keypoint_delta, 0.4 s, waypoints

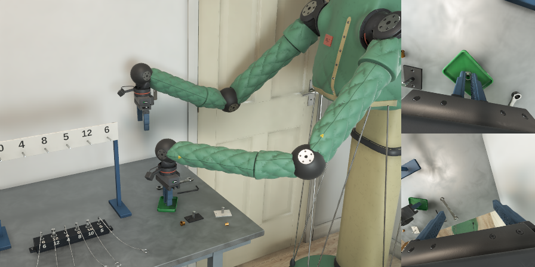R -232 665 1815, 0 100 0, -33 0 94, 110. L -114 880 1542, 0 100 -1, -51 1 86, 13. Camera 901, 0 36 93, 100 -1 0

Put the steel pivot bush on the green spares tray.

R500500500500500500500500500 L500500501492500511507499485
